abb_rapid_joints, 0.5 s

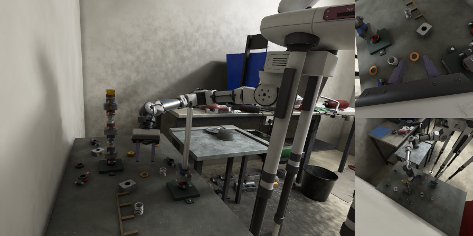R joints -4 79 -96 91 -62 58 -62, 459 509 812, -58 41 -71, 58 81 0, 47. Torso joints 605. Base. Camera -127 906 1167, 70 -67 -25, -67 -74 8
MoveAbsJ [-3.7,78.9,-95.9,91.0,-62.3,57.7,-61.9], vmax, fine, tool0;
g_MoveTo 47.4;
Set_torso [604.8];
Set_base [0.0,0.0,0.0];

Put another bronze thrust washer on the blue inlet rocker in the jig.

MoveAbsJ [-6.1,77.1,-97.7,90.3,-64.2,54.9,-61.1], vmax, fine, tool0;
Set_base [0.0,0.1,0.0];
